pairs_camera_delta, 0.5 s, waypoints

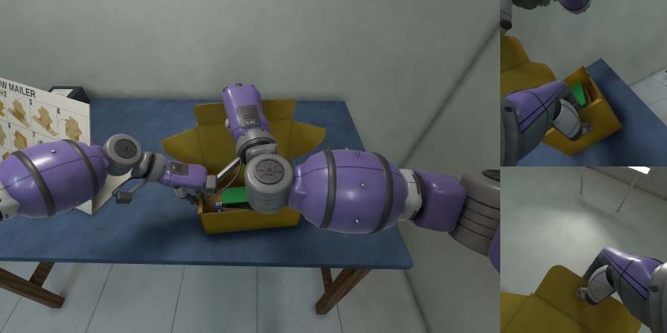R -41 -125 503, -21 -28 94, -12 -94 -31, 0, tips 15 35 124, 17 51 124, 7 45 63, -10 43 55. L -116 87 617, 21 63 75, -97 24 7, 1, tips 15 -32 123, 17 -50 125, 6 -46 63, -10 -43 56. Base. Head 0 48. Camera 590, 0 -67 -74

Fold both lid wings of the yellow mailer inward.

R: position x=+1 y=+26 z=-5 rotation rx=+19.1 ry=-3.7 rz=+3.0 thumb thumb_x=+4 thumb_y=+32 thumb_z=-16 index index_x=+4 index_y=-24 index_z=-12 middle middle_x=+0 middle_y=+0 middle_z=+0 ring ring_x=+0 ring_y=+0 ring_z=+0 | L: position x=-1 y=+5 z=+4 rotation rx=-0.2 ry=-0.1 rz=+0.2 grip=-1 thumb thumb_x=+3 thumb_y=-29 thumb_z=-12 index index_x=+5 index_y=+28 index_z=-16 middle middle_x=+0 middle_y=+0 middle_z=+0 ring ring_x=+0 ring_y=+0 ring_z=+1 | base forward=+0 left=+0 turn_left=+0.0
